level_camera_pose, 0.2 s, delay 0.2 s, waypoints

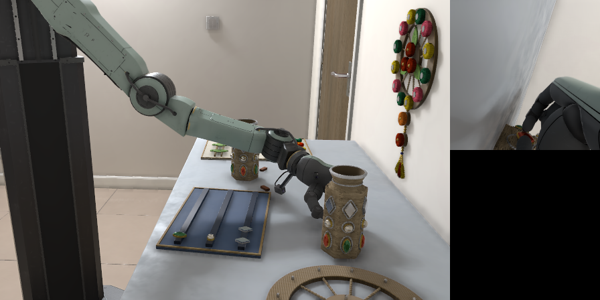R 239 393 806, -8 35 -93, 100 1 -8, 2, tips 22 41 129, 25 69 131, 8 54 75, -14 52 67. Camera 431, 0 29 96, 100 -1 0
R560598451492535407600501492002t500500500i500500500m500500500r500500500

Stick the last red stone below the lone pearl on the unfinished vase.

R559600449492535407600500492000t501505497i501494497m500499501
